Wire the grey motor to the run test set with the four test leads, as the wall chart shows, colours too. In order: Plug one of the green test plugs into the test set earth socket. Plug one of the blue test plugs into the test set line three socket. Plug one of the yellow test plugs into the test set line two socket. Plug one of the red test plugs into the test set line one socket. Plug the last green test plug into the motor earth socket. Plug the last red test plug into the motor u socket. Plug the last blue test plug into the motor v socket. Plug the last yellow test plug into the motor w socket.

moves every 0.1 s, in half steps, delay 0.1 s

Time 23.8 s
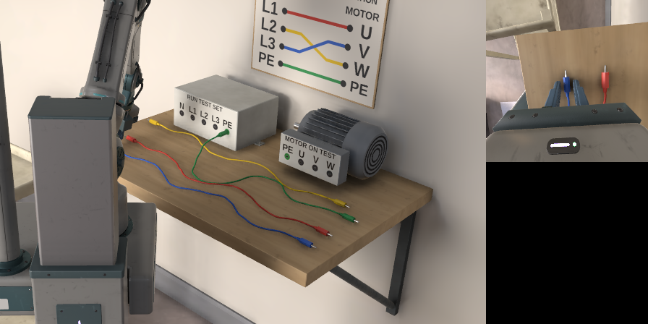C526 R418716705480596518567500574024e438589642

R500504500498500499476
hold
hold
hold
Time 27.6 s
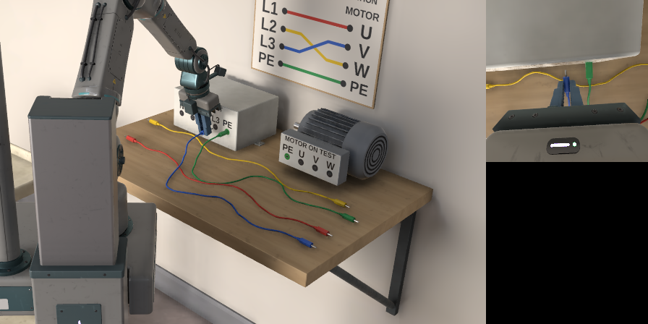C526 R482705715518596520574500433011e433592646

R503498506
R505500507
R507500508e496506507
R507500508
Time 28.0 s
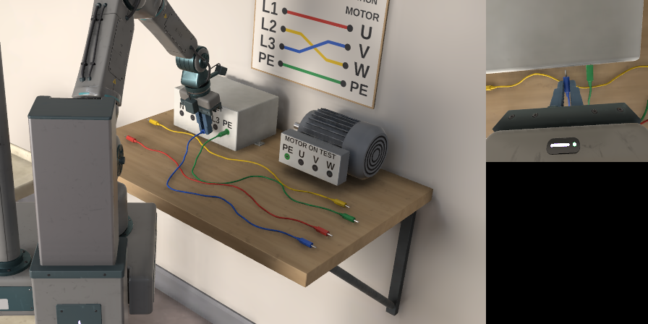C526 R483705716518596520574500433011e434593647

R507500508
R508500506
R509500509
R508500511
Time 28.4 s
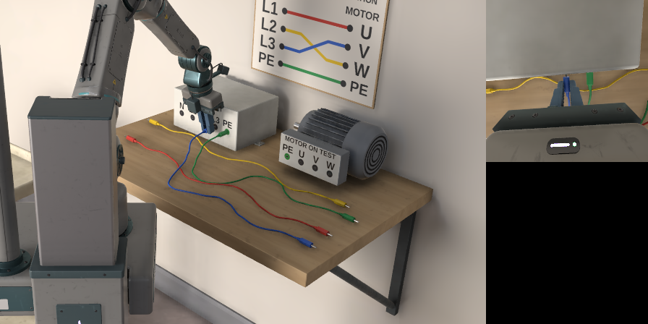C526 R484705718518597519574500433011e434594648

R511500513
R510500512
R510500515
R514500516
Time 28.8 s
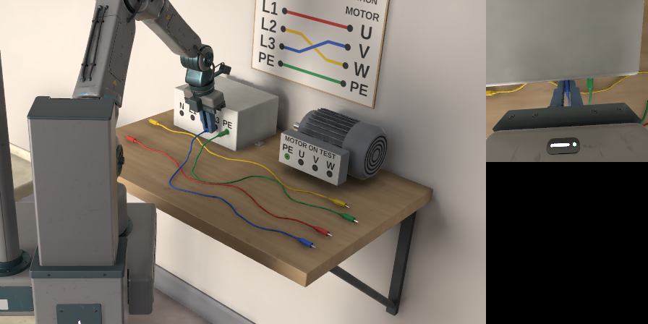C526 R485705718517597519574500433011e435595650

R517500518
hold
R510500510
R507500508
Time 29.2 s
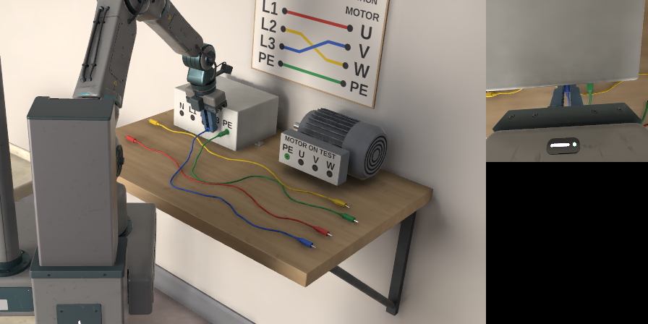C526 R486705719517597518574500433011e435596650

R504500505
R502500501
R500500500
R499500497
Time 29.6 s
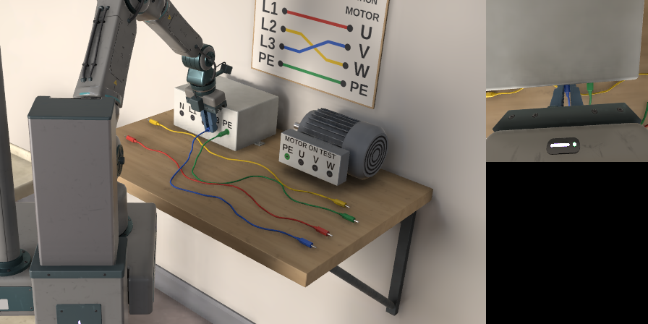C526 R486705719517597520574500433011e435595649

R496500498
hold
hold
R499500497500500500513
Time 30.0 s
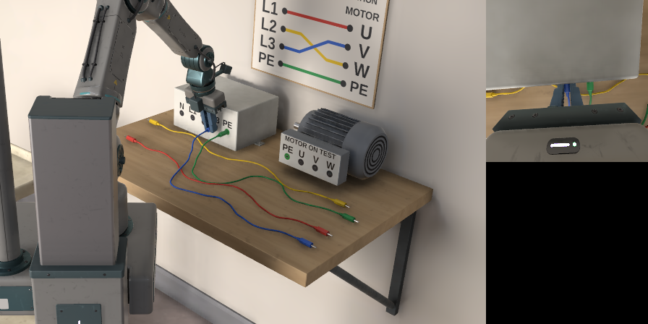C526 R486705719518596520574500433011e435595649

hold
hold
hold
R493494496500496500500
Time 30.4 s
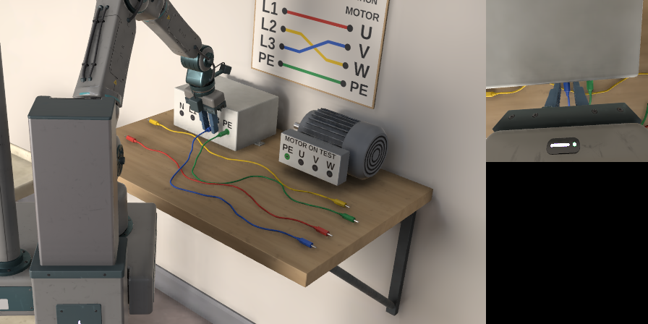C526 R485705719518596520574500433024e435595649

R484482487498492499500
R472468481496484500500
R459460483496474500500
R453458491494468499500
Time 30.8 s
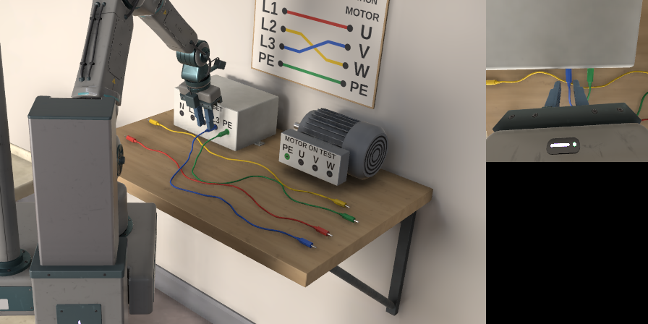C526 R480699716516597520582499442024e433590643

R449460502493464501500
R449464516493464501500
R451468524491462500500
R451472533491462500500
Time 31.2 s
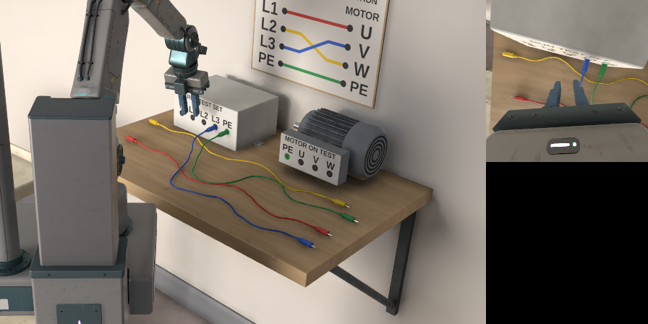C526 R469691719511598518594496467024e431587640

R452478540494462499500
R454484544494462499500
R457490547493462501500
R459496551493464501500
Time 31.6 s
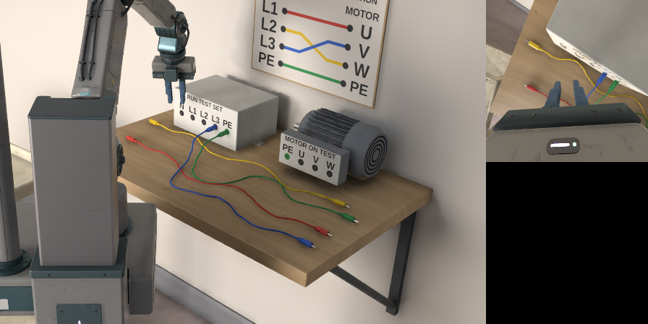C526 R459687728506599515600495495024e431590644

R461502552494464499500
R463508553494462499500
R466514552493462501500
R469524549493462501500
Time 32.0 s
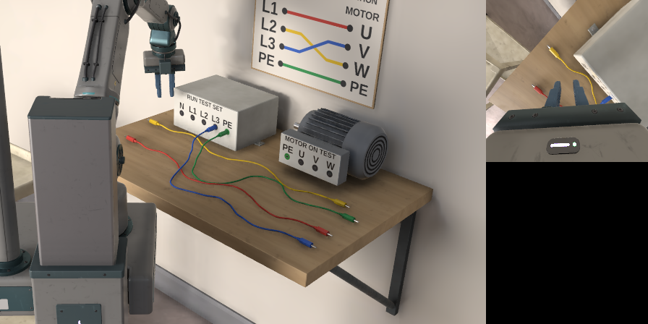C526 R451689739503599511597495524024e431598652

R471532546494462499500
R474542541494462499500
R479550536493462501500
R486556526494464499500
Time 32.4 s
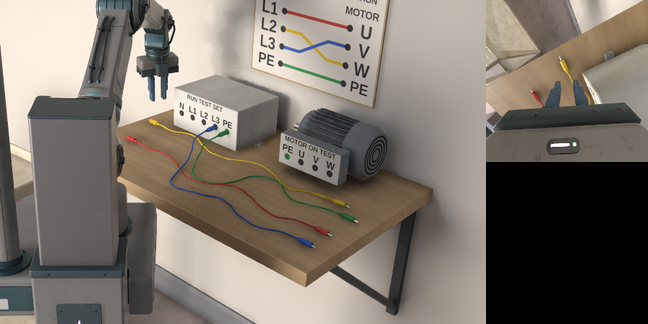C526 R445698748500600505586497551024e433610662

R490560519494464499500
R493554510494466499500
R498542504496472500500
R499524502497482501500
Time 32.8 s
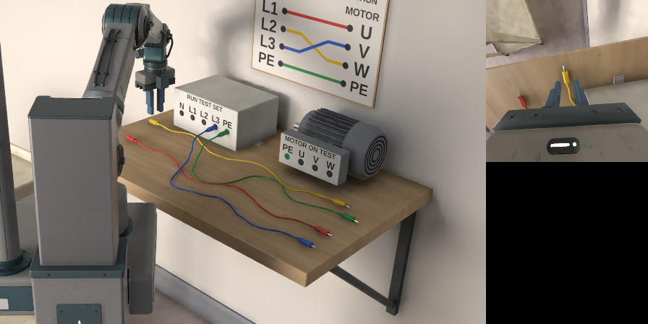C526 R444709751500600501571500570024e434620668

R500508500498492499500
hold
hold
R500500500
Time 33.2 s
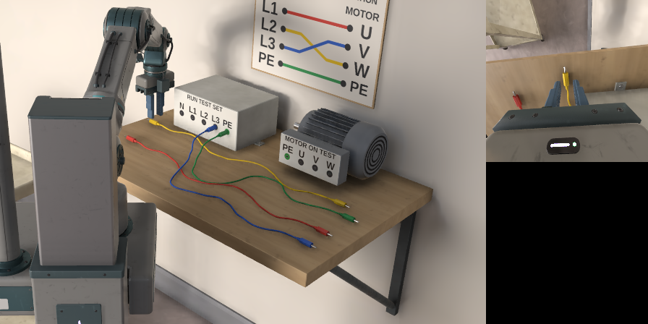C526 R444710751500600500568500573024e434621669

R498506499502498501500
R496516500501496503500
R496522500499496502500
R498526499500494500500
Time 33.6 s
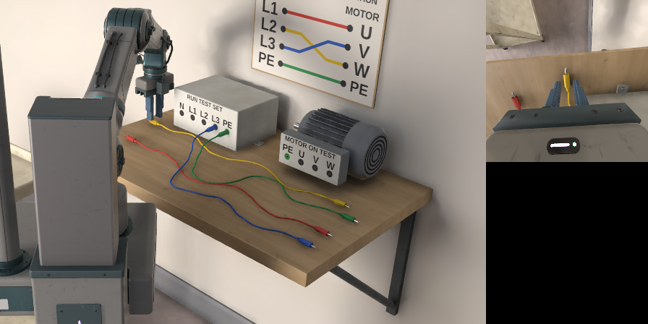C526 R443713751499600500567500574024e435622669

R500522500
R500516500
R500510500
R500506500
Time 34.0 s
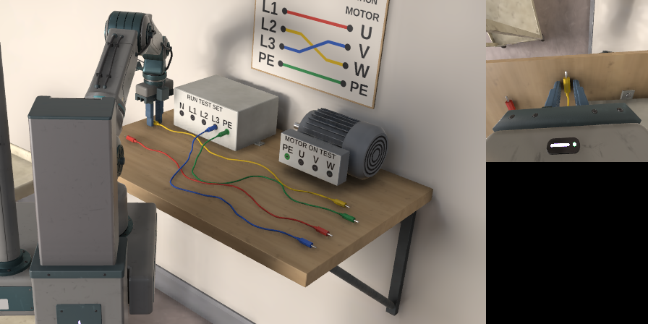C526 R443717751500600500565500576024e435624670

hold
hold
R500504500500500500476
hold
hold
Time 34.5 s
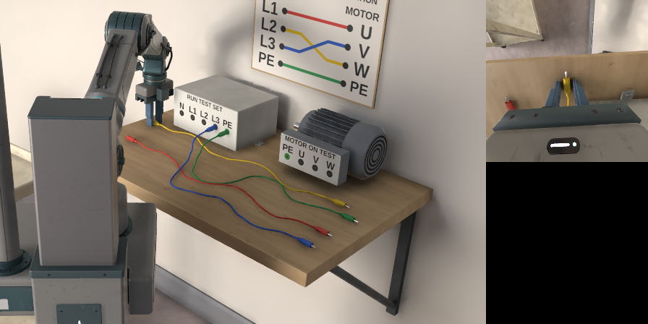C526 R443716751500600500565500576011e435624670

hold
R500502500
R496490495
R492476489
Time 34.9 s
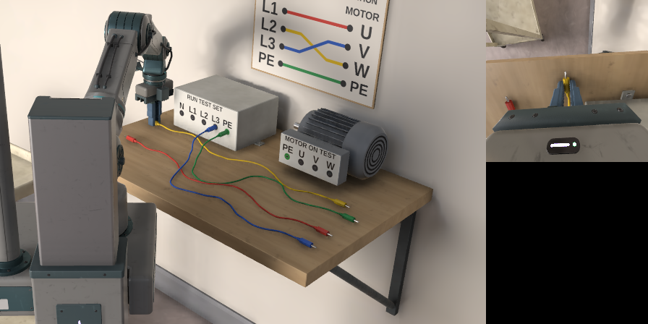C526 R443717751500600500565500576011e435623669

R491462482500502500500
R492458480500506500500
R494458477499516502500
R496460473499524502500
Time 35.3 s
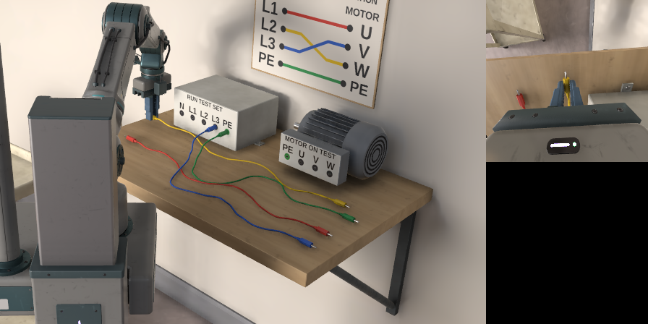C526 R441709747499600501568500573011e433615665

R500462470500530500500
R503466468498534499500
R509468466498536499500
R514472465500536500500
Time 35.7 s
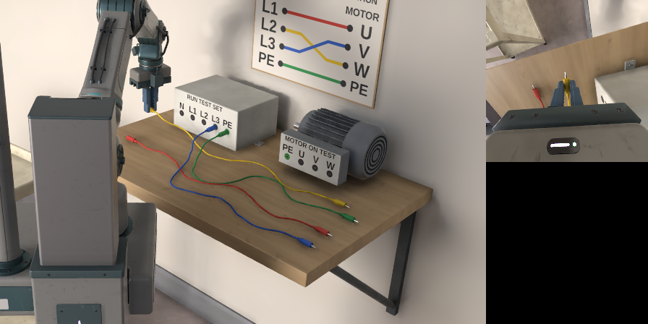C526 R441701741500600500583500555011e431606659

R515476463500536500500
R518480462500536500500
R521484464499536502500
R526488464499538502500
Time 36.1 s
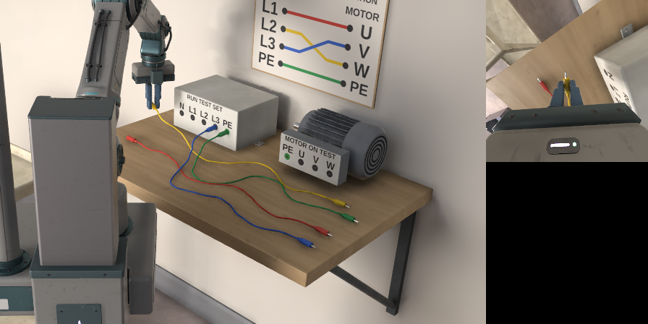C526 R445696733500600501595500531011e431598653

R530492464500536500500e493478478
R532496465500536500500
R533500468500536500500
R537504470498536499500
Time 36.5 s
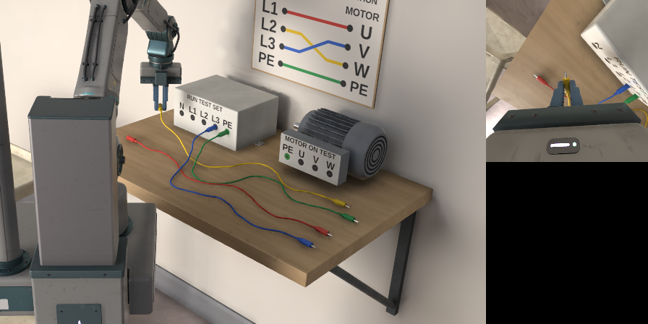C526 R451695725499600502600501503011e430594648

R538508475498536499500
R538512479500536500500
R542516484500536500500
R542520489500536500500
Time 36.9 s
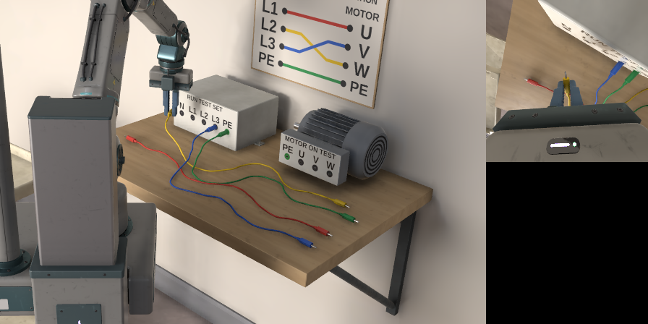C526 R461697719500600501596500473011e432594648

R541524495500536500500
R539524503500536500500
R536526510500536500500
R533526515501536498500
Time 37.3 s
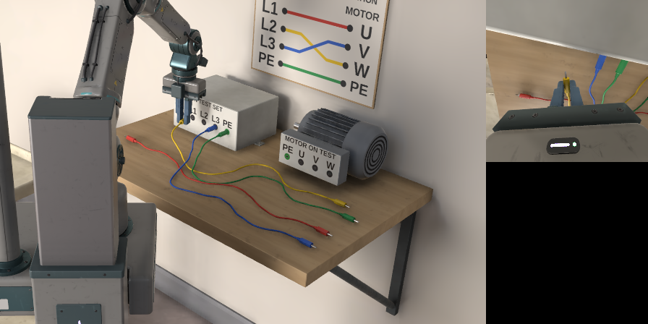C526 R469703719500600501585500447011e434598652

R526522516503530499500
R518516514502524501500
R510508507500514500500
hold
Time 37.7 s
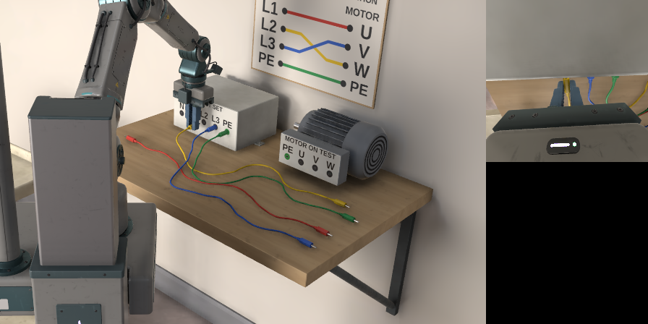C526 R473706722500600502574501433011e435602655

hold
hold
hold
R501500503
R503498504501500498500
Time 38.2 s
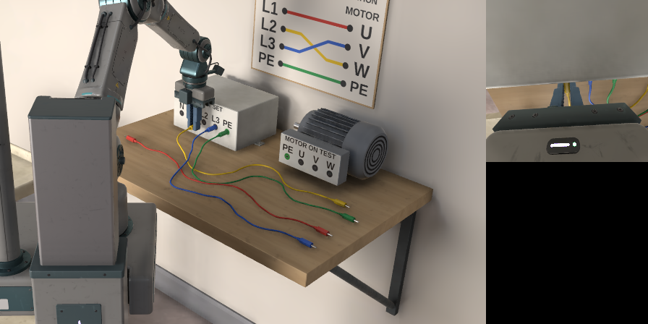C526 R473706722501600501574500433011e435602655

R504498505
R504498505503500499500
R506498506
R507498508
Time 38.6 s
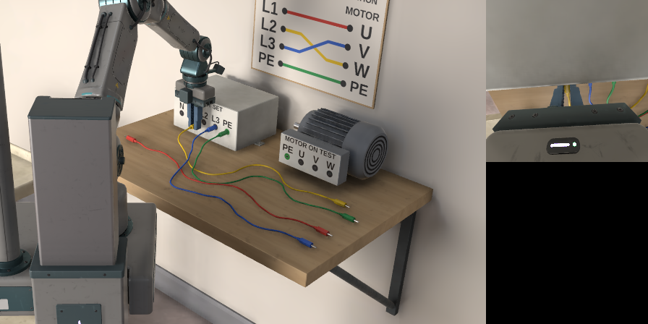C526 R474706723502600503574501433011e435602656

R507500508
R507502508
R507500508
R508500511501500498500
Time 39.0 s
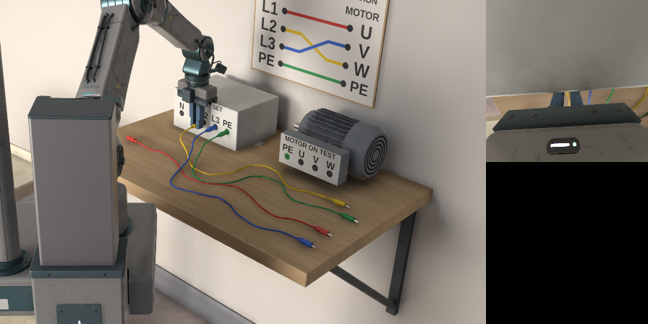C526 R476706725502600503574501433011e436604657

R510500512
R510500510
R511500513
R515500515
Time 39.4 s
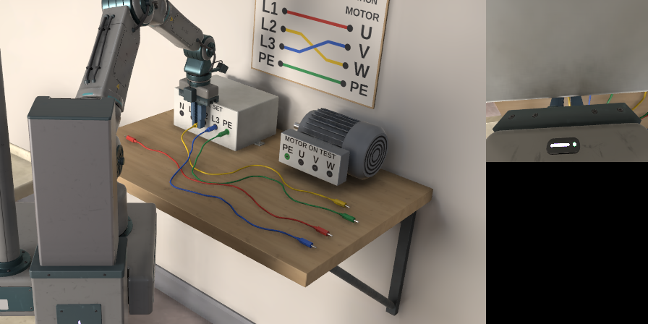C526 R477706726501600502574500433011e437605658

R516500517
R515500515
R512500511
R509500509
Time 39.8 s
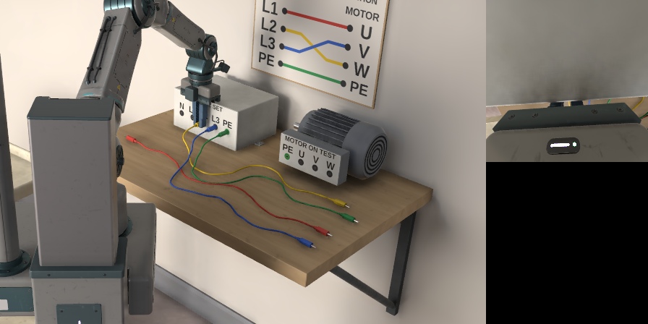C526 R477706727501600501574500433011e438606658

R506500506
R505500503
R502500501
R499500497
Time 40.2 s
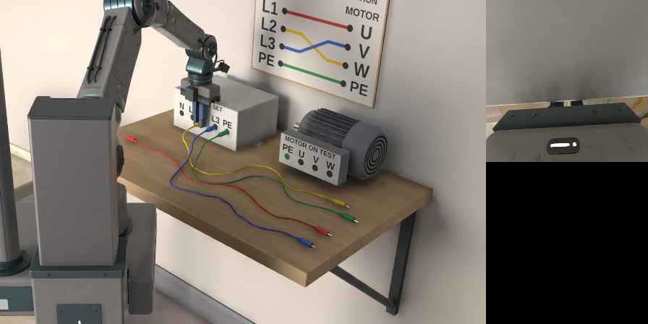C526 R477706727502600502574500433011e437605658

hold
R499500497
hold
hold
R499500497500500500513
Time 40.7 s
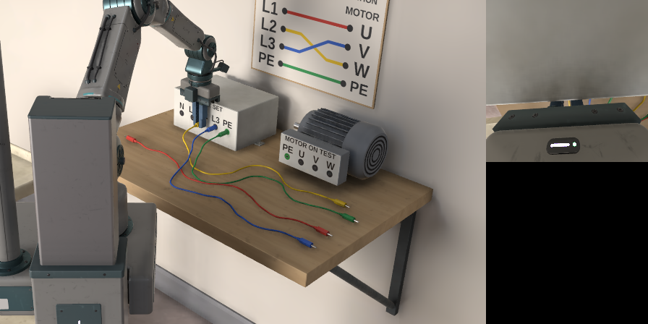C526 R477706727502600503574501433011e437604657

hold
hold
hold
R495492497500498500500
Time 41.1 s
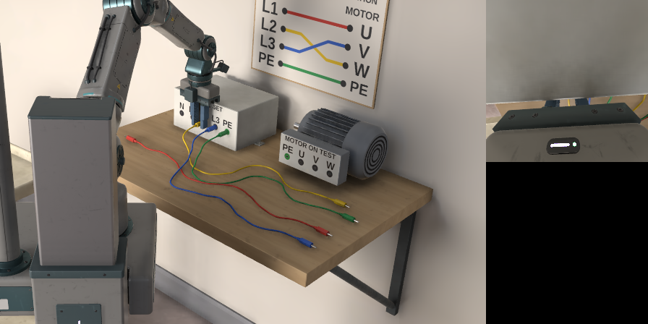C526 R477706726502600503574501433024e437604657

R489478492500492500500
R482468488503484499500
R475468487504474500500
R468472488504468500500
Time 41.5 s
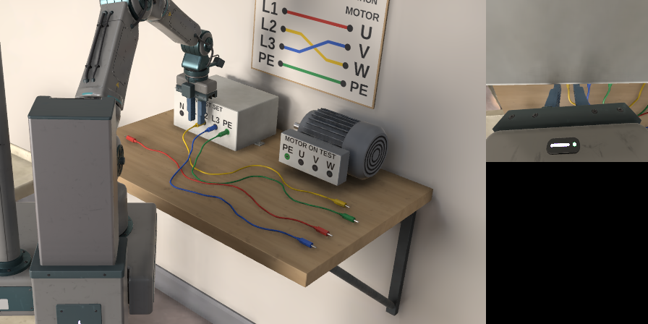C526 R473699724502600506583502445024e436599653

R465476488504466500500
R460482490506464501500
R459486492506464501500
R459490492506462501500
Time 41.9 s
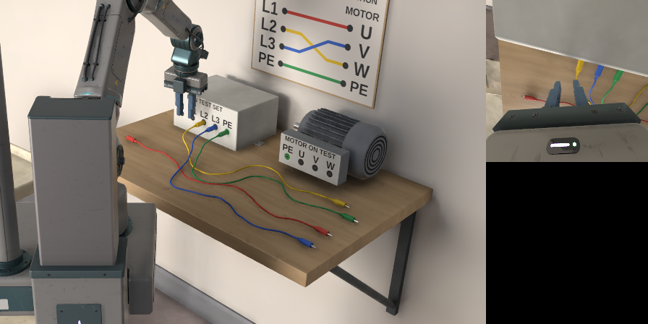C526 R465696722500599510594504466024e434593646

R456494493504462500500
R457498495504464500500
R454502496506464501500
R456504497506464501500
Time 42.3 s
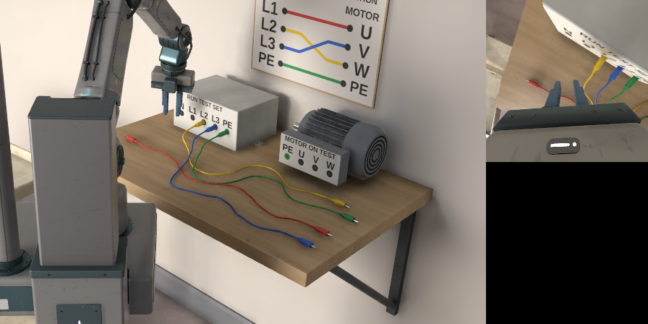C526 R455695721496599514600505494024e434589643

R457506495506464501500
R456510497507464499500
R458512498507464499500
R458516498504464500500
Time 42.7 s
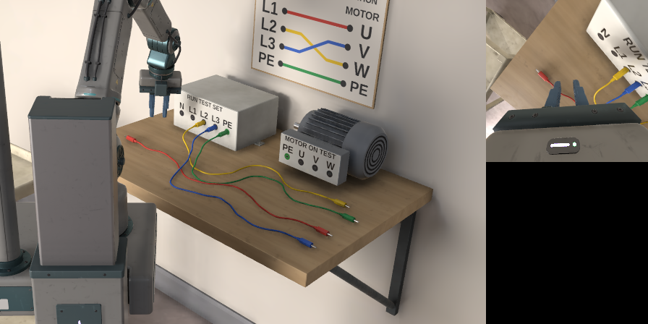C526 R446697721492598517598504521024e434588641

R460518499504464500500
R460522499506462501500
R462524498506462501500
R465526497506464501500
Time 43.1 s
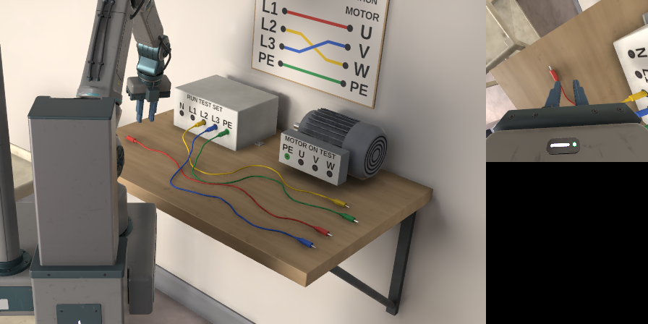C526 R437703721486597518586503551024e436589642

R467530498506464501500
R471530498504466500500
R480528499504472500500
R488520498504482500500
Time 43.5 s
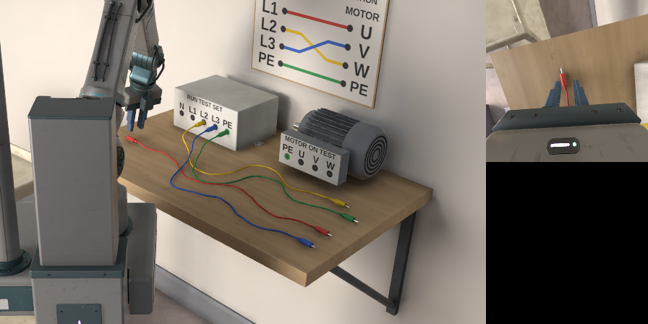C526 R431709720482597518572501569024e439592645

hold
hold
hold
R496510498500498500500
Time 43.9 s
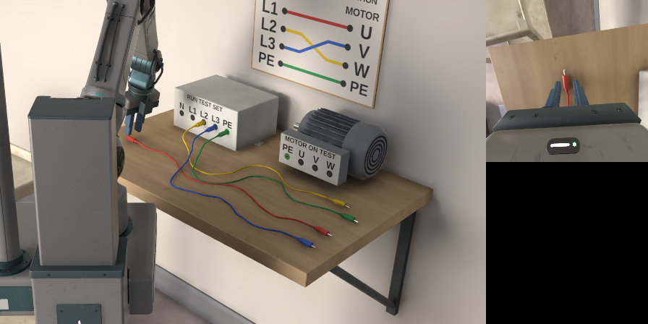C526 R431710720482597518571500570024e440592645

R495520497500494500500
R496524498500494500500
R499522497500496500500
R499520497
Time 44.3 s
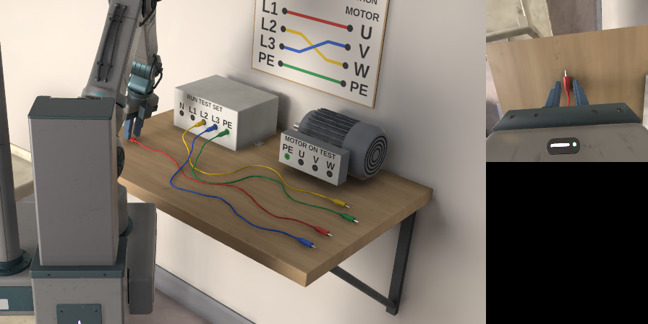C526 R430714720481597518568500573024e441594647

R500514500
R500508500
hold
R500504500
R500504500499498502476
